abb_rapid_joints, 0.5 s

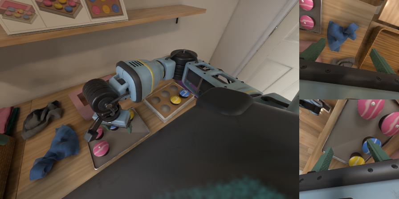R joints 103 22 -87 118 -96 94 -40, 363 -40 107, 1 1 -100, 70 72 1, 84. L joints 127 57 -87 114 106 -101 60, 422 270 257, 0 0 -100, -1 100 0, 110. Torso joints 458. Base. Head -35 50. Camera 145 -44 509, 53 -37 -77, -57 -82 0
T_ROB_R: MoveAbsJ [103.1,22.0,-86.5,118.3,-95.7,93.6,-39.9], vmax, fine, tool0;
T_ROB_R: g_MoveTo 83.7;
T_ROB_L: MoveAbsJ [126.5,56.7,-86.8,114.3,105.5,-101.4,60.0], vmax, fine, tool0;
T_ROB_L: g_MoveTo 110.0;
Set_torso [457.6];
Set_base [0.0,0.0,0.0];
Set_head [-35.0,50.0];

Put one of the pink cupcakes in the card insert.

T_ROB_R: MoveAbsJ [102.5,5.9,-87.6,105.4,-97.5,93.1,-35.8], vmax, fine, tool0;
T_ROB_L: MoveAbsJ [126.5,56.6,-86.8,114.3,105.5,-101.3,60.1], vmax, fine, tool0;
Set_base [0.1,0.0,0.0];
